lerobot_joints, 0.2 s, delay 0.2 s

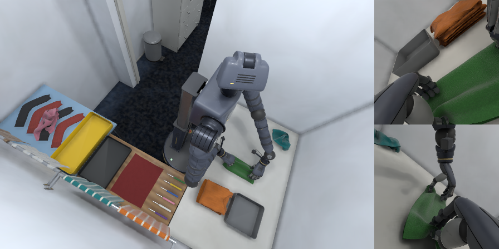R joints 13 28 -87 97 -46 -70 102, 346 -54 825, 34 3 -94, 94 6 34, 1, tips 13 37 124, 22 53 126, 4 53 128, -13 47 122, -28 49 110. L joints 42 2 -65 36 88 -45 -77, 528 -38 811, 0 -5 -100, -10 99 -5, 49, tips 15 -15 124, 21 -78 125, 4 -78 125, -12 -79 122, -27 -81 109. Torso joints 889. Base. Camera 48 -497 2085, -10 38 -92, 85 51 12
{"right_j1.pos": 13.1, "right_j2.pos": 27.9, "right_j3.pos": -87.4, "right_j4.pos": 96.6, "right_j5.pos": -45.9, "right_j6.pos": -69.8, "right_j7.pos": 101.6, "right_grip.pos": 1, "right_thumb_x.pos": 12.9, "right_thumb_y.pos": 37.4, "right_thumb_z.pos": 123.8, "right_index_x.pos": 21.8, "right_index_y.pos": 52.7, "right_index_z.pos": 126.3, "right_middle_x.pos": 4.1, "right_middle_y.pos": 53.3, "right_middle_z.pos": 128.4, "right_ring_x.pos": -13.1, "right_ring_y.pos": 47.5, "right_ring_z.pos": 122.0, "right_little_x.pos": -27.6, "right_little_y.pos": 49.1, "right_little_z.pos": 109.7, "left_j1.pos": 42.3, "left_j2.pos": 1.9, "left_j3.pos": -64.8, "left_j4.pos": 35.9, "left_j5.pos": 88.0, "left_j6.pos": -44.8, "left_j7.pos": -77.0, "left_grip.pos": 51, "left_thumb_x.pos": 15.0, "left_thumb_y.pos": -14.6, "left_thumb_z.pos": 124.4, "left_index_x.pos": 21.1, "left_index_y.pos": -78.4, "left_index_z.pos": 125.3, "left_middle_x.pos": 4.3, "left_middle_y.pos": -78.3, "left_middle_z.pos": 125.3, "left_ring_x.pos": -12.2, "left_ring_y.pos": -78.5, "left_ring_z.pos": 121.8, "left_little_x.pos": -27.5, "left_little_y.pos": -80.9, "left_little_z.pos": 109.4, "t1.pos": 889.4, "forward.pos": 0.0, "left.pos": 0.0, "turn_left.pos": 0.0}

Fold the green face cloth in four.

{"right_j1.pos": 13.1, "right_j2.pos": 27.8, "right_j3.pos": -87.4, "right_j4.pos": 96.6, "right_j5.pos": -46.0, "right_j6.pos": -69.9, "right_j7.pos": 101.7, "right_grip.pos": 0, "right_thumb_x.pos": 22.6, "right_thumb_y.pos": 81.6, "right_thumb_z.pos": 96.4, "right_index_x.pos": 17.9, "right_index_y.pos": 24.7, "right_index_z.pos": 111.3, "right_middle_x.pos": 5.5, "right_middle_y.pos": 34.3, "right_middle_z.pos": 117.5, "right_ring_x.pos": -13.0, "right_ring_y.pos": 47.0, "right_ring_z.pos": 121.8, "right_little_x.pos": -27.5, "right_little_y.pos": 49.5, "right_little_z.pos": 109.6, "left_j1.pos": 42.1, "left_j2.pos": 0.1, "left_j3.pos": -63.7, "left_j4.pos": 31.8, "left_j5.pos": 89.1, "left_j6.pos": -44.6, "left_j7.pos": -80.7, "left_grip.pos": 51, "left_thumb_x.pos": 15.0, "left_thumb_y.pos": -14.9, "left_thumb_z.pos": 124.4, "left_index_x.pos": 20.9, "left_index_y.pos": -78.9, "left_index_z.pos": 125.7, "left_middle_x.pos": 4.3, "left_middle_y.pos": -78.8, "left_middle_z.pos": 124.6, "left_ring_x.pos": -12.2, "left_ring_y.pos": -78.4, "left_ring_z.pos": 121.8, "left_little_x.pos": -27.9, "left_little_y.pos": -80.4, "left_little_z.pos": 109.5, "t1.pos": 889.5, "forward.pos": 0.0, "left.pos": 0.0, "turn_left.pos": 0.0}
